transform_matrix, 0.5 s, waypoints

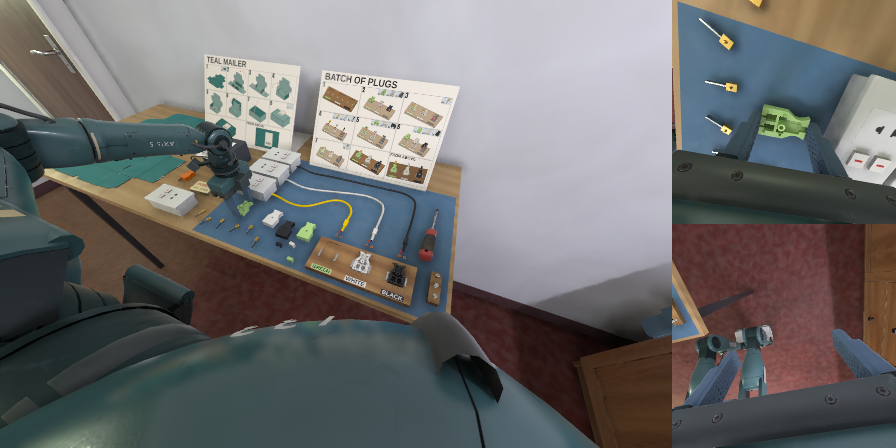R 329 -350 201, 0 0 -100, 0 -100 0, 110. L 436 472 21, 1 1 -100, 100 5 1, 53. Base. Head 23 49. Camera 102 30 481, 61 26 -75, 39 -92 0
right matrix: 1.000 0.001 0.000 0.329 0.001 -1.000 0.000 -0.350 0.000 0.000 -1.000 0.201; gripper: 0.110
left matrix: -0.053 0.999 0.007 0.436 0.999 0.053 0.008 0.472 0.008 0.007 -1.000 0.021; gripper: 0.053
base: 0.000 0.000 0.000
head: 0.399 0.849

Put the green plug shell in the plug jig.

right matrix: 1.000 0.001 0.001 0.328 0.001 -1.000 0.000 -0.350 0.001 0.000 -1.000 0.201
left matrix: -0.062 0.998 0.005 0.428 0.998 0.062 0.012 0.414 0.012 0.005 -1.000 0.061; gripper: 0.044
head: 0.397 0.849
